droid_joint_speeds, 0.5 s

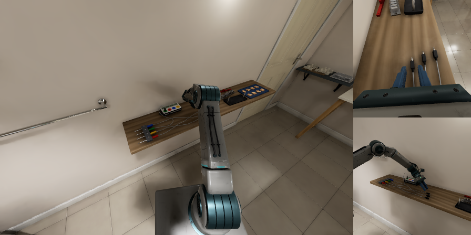R joints 7 57 8 73 -63 51 -72, 746 -173 45, 24 -63 -74, -94 -35 0, 28. Torso joints 571. Base. Camera 5 139 686, 71 -9 -70, -13 -99 0

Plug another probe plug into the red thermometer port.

[0.03, 0.13, -0.03, -0.09, -0.02, -0.06, 0.00, 0.75, 0.000, 0.000, 0.000, 0.000]
